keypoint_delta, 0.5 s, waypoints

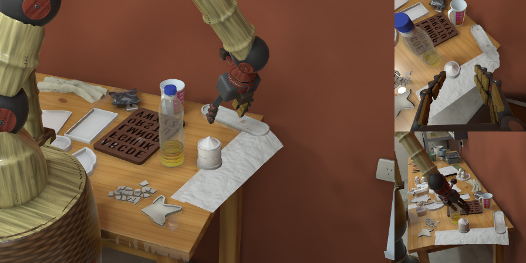R 73 884 1454, -16 85 50, 88 -10 46, 70. Camera 1070, 0 54 84, 100 0 0

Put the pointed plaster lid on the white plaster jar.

done
